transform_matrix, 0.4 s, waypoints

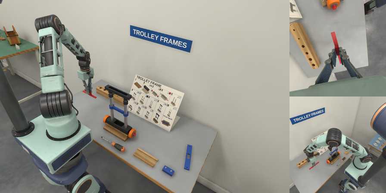R 442 315 193, 1 1 -100, -100 1 -1, 13. Base. Camera -261 -598 974, 69 41 -60, 55 -83 6
matrix: -0.009 -1.000 0.010 0.442 -1.000 0.009 0.006 0.315 -0.006 -0.010 -1.000 0.193; gripper: 0.013
base: 0.000 0.000 0.000

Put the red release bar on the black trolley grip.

matrix: -0.008 -1.000 0.004 0.443 -1.000 0.008 0.001 0.243 -0.001 -0.004 -1.000 0.320; gripper: 0.000
